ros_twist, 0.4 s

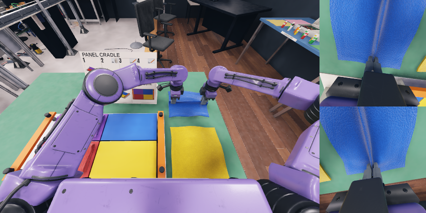R 540 -274 29, 0 0 -100, 100 -2 0, 7. L 543 -85 31, 0 0 -100, -100 2 0, 4. Base. Head 0 54. Camera 124 0 559, 58 0 -81, 0 -100 0

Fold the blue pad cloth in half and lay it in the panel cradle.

right_twist: {linear: {x: 0.000, y: -0.001, z: 0.118}, angular: {x: 0.01, y: 0.02, z: 0.00}}
right_gripper: {position: 0.006}
left_twist: {linear: {x: 0.000, y: 0.002, z: 0.119}, angular: {x: -0.01, y: 0.02, z: 0.00}}
left_gripper: {position: 0.000}
cmd_vel: {linear: {x: 0.000, y: 0.000}, angular: {z: 0.000}}
head: {pan: 0.00, tilt: 0.00}
